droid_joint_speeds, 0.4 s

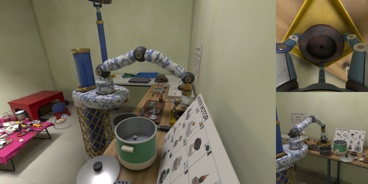R joints -8 64 4 59 -3 57 -107, 659 103 34, -1 1 -100, -47 88 1, 121, tips 0 -70 147, 59 33 147, -59 33 147. Torso joints 559. Base. Camera 787 -667 467, -50 80 -33, 85 52 -5

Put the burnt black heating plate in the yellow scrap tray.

[-0.06, -0.23, 0.02, 0.16, -0.03, 0.07, 0.01, 0.06, 0.000, -0.019, 0.000, 0.015, 0.010, 0.000, -0.016, 0.010, 0.000, 0.000, 0.000, 0.000, 0.000]
